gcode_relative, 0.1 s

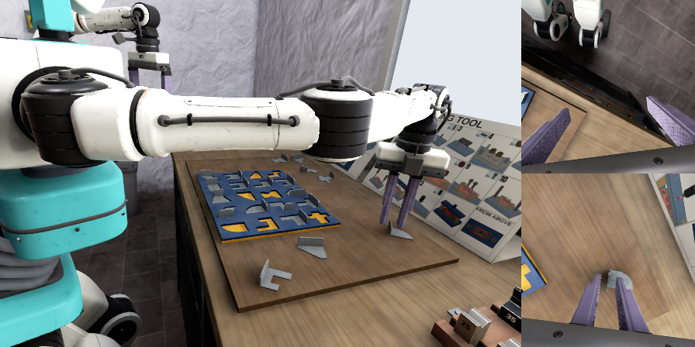R 594 -420 43, 0 0 -100, 55 -84 0, 24. L 331 275 181, 0 1 -100, -31 95 0, 128. Base. Camera -11 -646 350, 62 69 -36, 76 -64 8

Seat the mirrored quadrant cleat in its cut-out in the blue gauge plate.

T1 G91 G1 X0.0 Y0.0 Z-2.6
